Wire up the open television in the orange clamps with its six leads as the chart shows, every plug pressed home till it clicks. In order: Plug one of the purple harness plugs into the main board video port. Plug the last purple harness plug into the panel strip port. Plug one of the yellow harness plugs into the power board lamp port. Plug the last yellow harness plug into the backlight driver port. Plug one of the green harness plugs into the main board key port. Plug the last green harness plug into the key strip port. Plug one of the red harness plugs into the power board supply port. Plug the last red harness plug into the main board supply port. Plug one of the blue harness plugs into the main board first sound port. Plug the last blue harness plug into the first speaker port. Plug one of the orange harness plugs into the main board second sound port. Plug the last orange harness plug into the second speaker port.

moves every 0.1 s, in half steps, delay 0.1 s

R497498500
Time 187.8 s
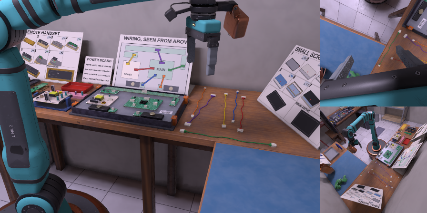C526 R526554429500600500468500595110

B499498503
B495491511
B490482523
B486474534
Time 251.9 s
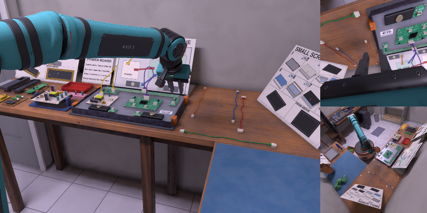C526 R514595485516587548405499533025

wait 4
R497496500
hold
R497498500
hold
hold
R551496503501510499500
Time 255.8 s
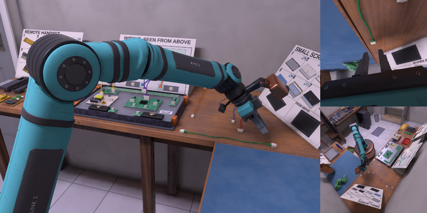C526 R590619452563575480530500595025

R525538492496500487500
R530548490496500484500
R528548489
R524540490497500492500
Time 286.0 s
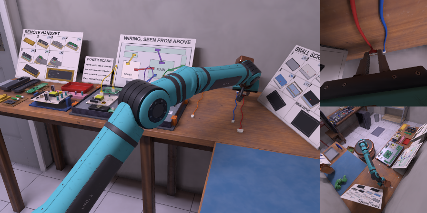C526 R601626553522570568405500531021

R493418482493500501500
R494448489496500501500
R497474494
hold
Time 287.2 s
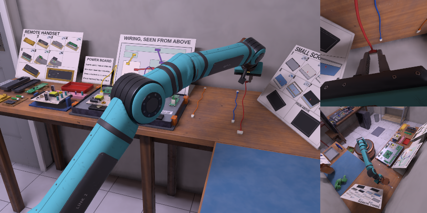C526 R596603539520575563405500530021

R466402392487500504500
R465400391487500504500
R463402392487500504500
R465400391489500503500
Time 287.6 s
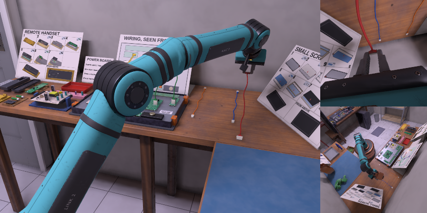C526 R590585520518580557405500530021

R465400391489500503500
R462402391487500504500
R458406395487500504500
R449414404489500503500
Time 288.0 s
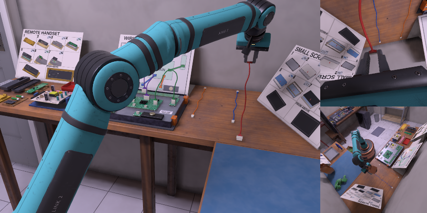C526 R584568500516584551405500530021

R429430424492500503500
R407448441493500501500
R381472463494500503500
R364488477496500501500
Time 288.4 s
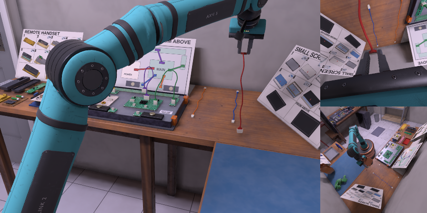C526 R571559489515587548405500530021

R353498489496500501500
R350500491
R349500493496500501500
R349502490
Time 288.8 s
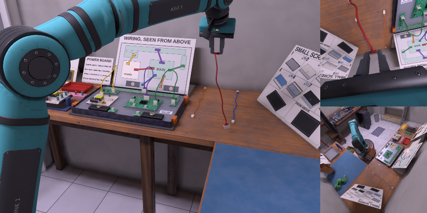C526 R546559487515588546405500530021

R349502490
R349502490497500503500
R352504496
R353510500494500503500
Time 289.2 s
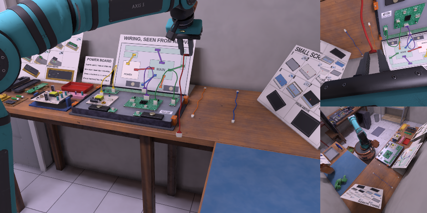C526 R515560486515589544405500531021

R356522508492498503500
R357532515490498504500
R361544525489500506500
R363548530489500506500
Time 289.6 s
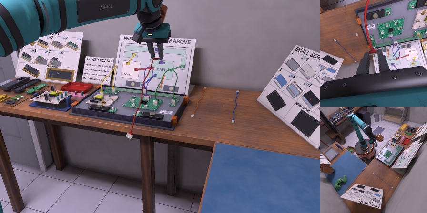C526 R489565489513591539405501530021

R366552532487500504500
R366552532487498504500
R366552532486500506500
R366552532487500507500
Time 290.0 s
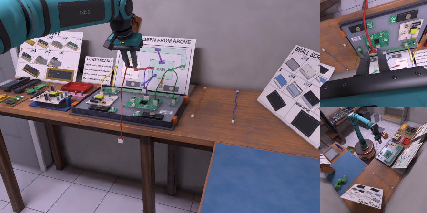C526 R468574494511594532405501530021

R366554532487500507500
R368554532487498507500
R381560537482500507500
R401570542476500510500
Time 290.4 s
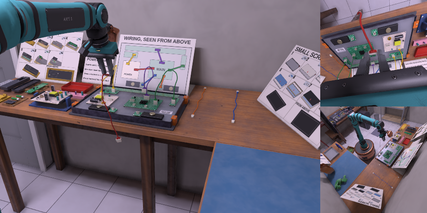C526 R444584500508597524405500530021

R432586554466500511500
R462596561459500516500
R491598571453500516500
R511592576456500516500
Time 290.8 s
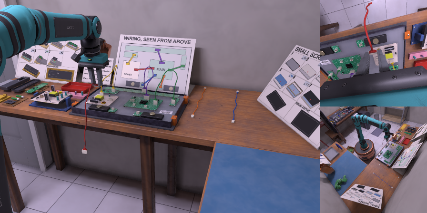C526 R433602512500600499405500530021

R520572576465500513500
R521552569475500508500
R517528551483500506500
R511516534
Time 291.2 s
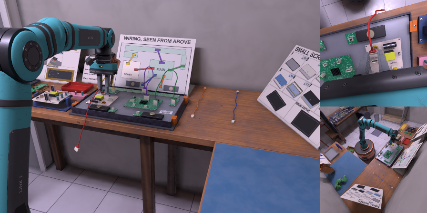C526 R436614525494598480405500530021

R507506516496500501500
hold
R503498500
R501498499
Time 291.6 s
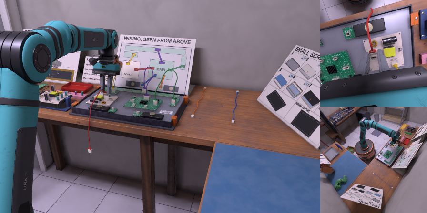C526 R437615527493597478405500530021

hold
hold
hold
R503498497
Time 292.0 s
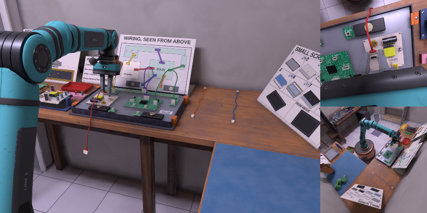C526 R437615528493597478405500530021

R504498496
hold
hold
hold
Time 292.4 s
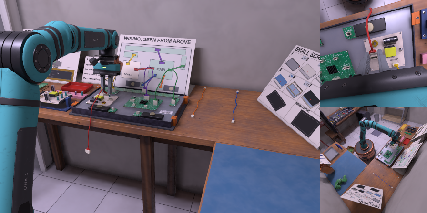C526 R437615527493597478405500530021

hold
hold
hold
hold
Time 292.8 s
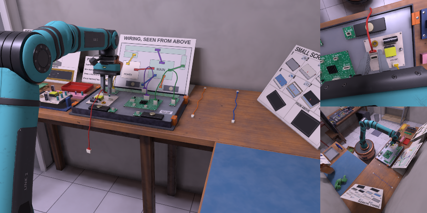C526 R437615527493597478405500530021

R508508511500500500506
R517520523
R518528527
R514524520
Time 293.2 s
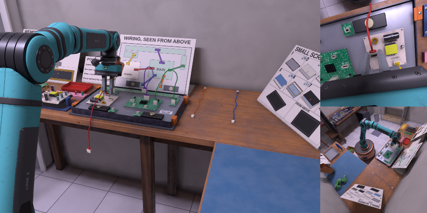C526 R439617530493597478405500530021

R506516508
R501510501
R500504497
R501502496500500500506
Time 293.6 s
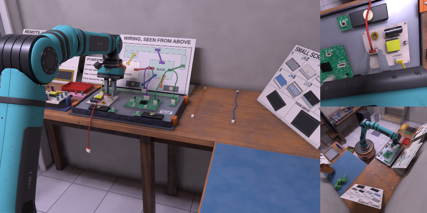C526 R440621532493597478405500530021

R500502494
R500502494
R501502499
R503502506
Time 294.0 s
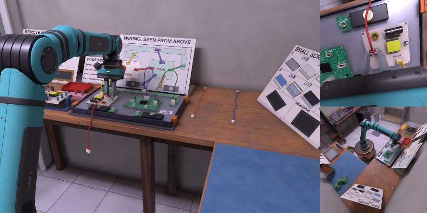C526 R440621532493597478405500530021

R504502510
R504502513
R504506510
R503508506
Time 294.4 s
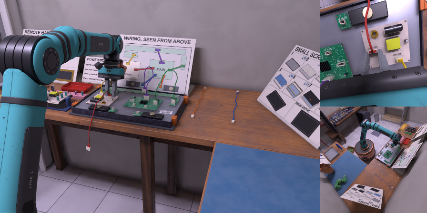C526 R440621534493597477405500530022

R501508501
R501506499
hold
hold
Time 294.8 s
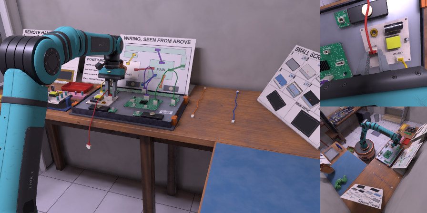C526 R441622534493597478405500530021

hold
hold
R500508497500500500490
R500512497
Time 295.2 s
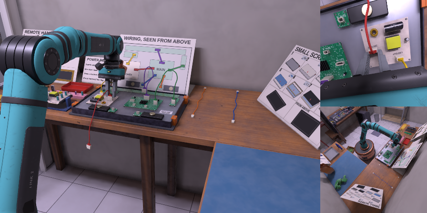C526 R441622534493597478405500530021

hold
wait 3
R501502499
R501494499
hold
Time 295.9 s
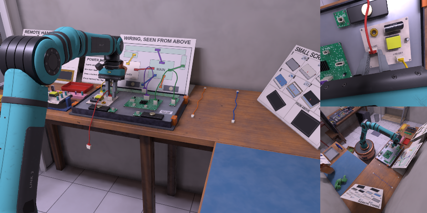C526 R441623534493597477405500530021

hold
hold
R500494497501500499517
hold
hold
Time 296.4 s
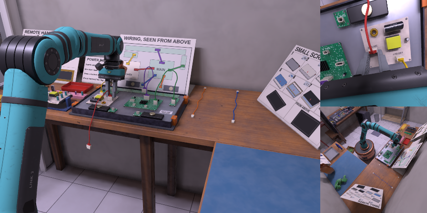C526 R441622534493597478405500530029

hold
R501494499
R501488499503500500500
R500478492507500499500
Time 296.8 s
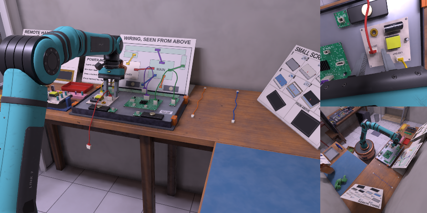C526 R441622534493597478405500530038

R496468482514500497500
R489458460523500494500
R480450435533500490500
R473450411538500487500
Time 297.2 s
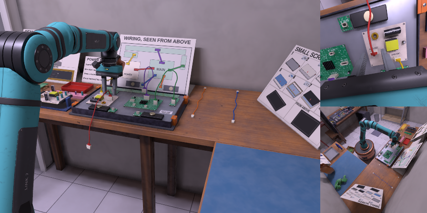C526 R439616528497599490405500530038

R469456395542500486500
R466468387542500486500
R463482378541500487500
R463496376540500489500
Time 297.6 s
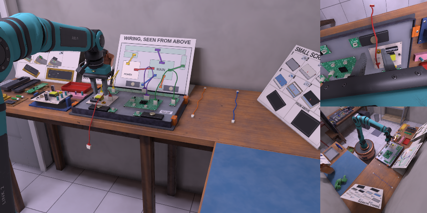C526 R433610512505599513405500530038

R463518381535500490500
R469540395528500492500
R475566418521500493500
R483580441517500494500
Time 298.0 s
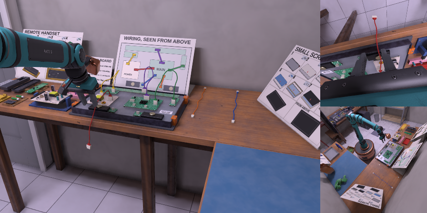C526 R426616490511593535405500530038

R489584460511500497500
R493574473508500497500
R494556483
R497534489504500499500
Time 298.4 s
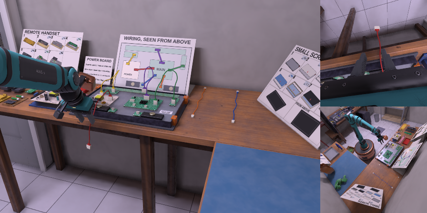C526 R425630484513590541405500530038

R499516493
hold
hold
hold
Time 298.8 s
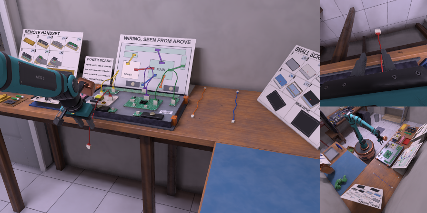C526 R425632483514590542405500531038

R494508500508504497500
R490520501517510494500
R484530501523514492500
R484532501527514490500
R484532501528514489500
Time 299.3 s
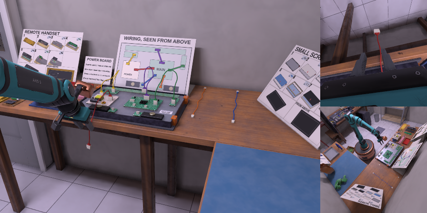C526 R423636484520585549407501536038

R484532501527514490500
R483534503525514489500
R484536504523514489500
R486538506523512489500
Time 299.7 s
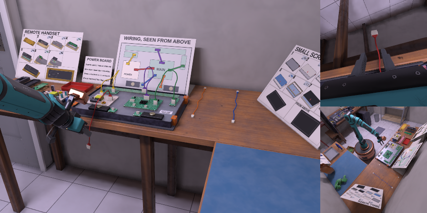C526 R420643485531574560411501545038

R490542510521510490500
R500550514516508493500
R506554520510504496500
R513550524
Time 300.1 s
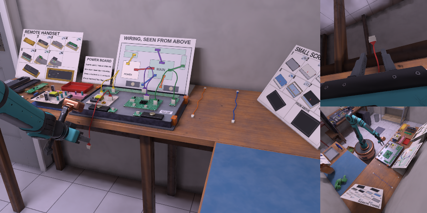C526 R419650486538565566413500550038

R513536521
R511520517501500499500
R507508510
R504500504
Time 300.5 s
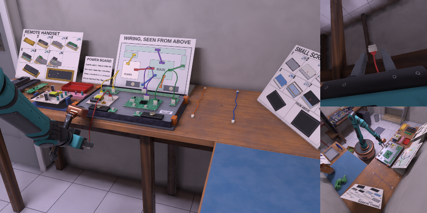C526 R421658490539564566414500550038

hold
hold
R501498499500500500462
hold
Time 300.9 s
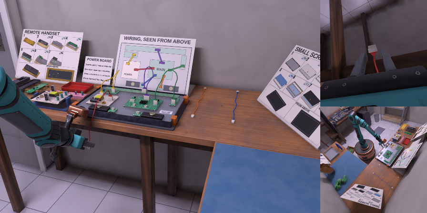C526 R421658491539563567414501550028

hold
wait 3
R499496499
R500484497499500501500
R499466496497500503500
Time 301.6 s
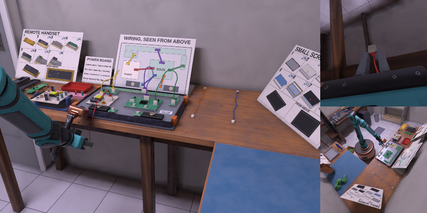C526 R421658491539564566414501550021

R499438490494500506500
R496414487490500507500
R497394486487500507500
R497384486486500508500
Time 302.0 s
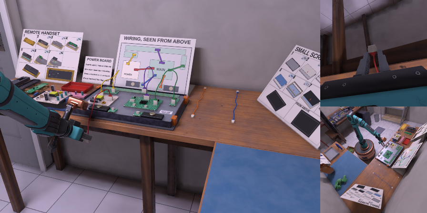C526 R421645489537569563414500550021

R496396487487500507500
R496420490490500507500
R496454493
R499478496497500503500
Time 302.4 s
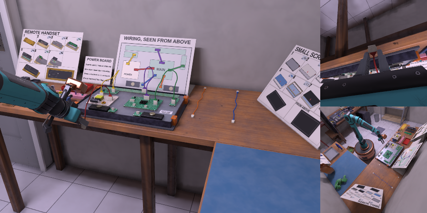C526 R420629488534574558414500550021

hold
hold
hold
R508486497500496500500
R518470499497490500500
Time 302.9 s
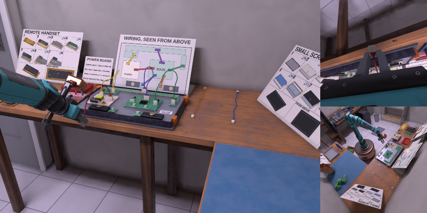C526 R420629488533575558414500550021

R535446501494482503500
R552428507490476504500
R572418521490474504500
R588422537490476504500
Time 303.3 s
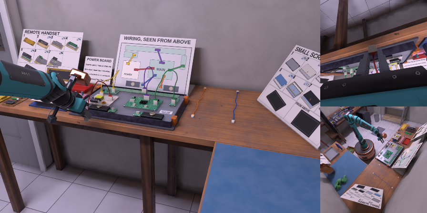C526 R426621488527577558409500542021

R602438557494482503500
R612456572496490501500
R612474584
R605486588497500500500
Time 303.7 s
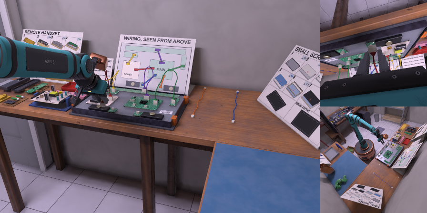C526 R446609499517581556405499530021

R586500592497500500500
R569512592497500500500
R549522589497500500500
R534524579497500500500
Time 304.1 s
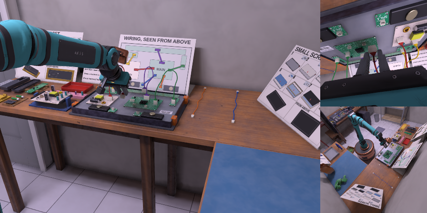C526 R460609514517582555405500530021

R520520559
R511514540
R506506520500500500500
hold
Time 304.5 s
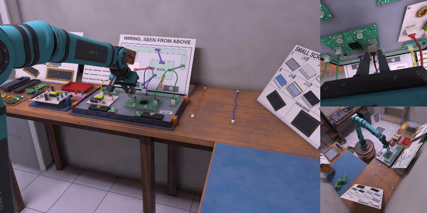C526 R465613526517583553405500530021

hold
hold
R503508508500500500506
R506518520
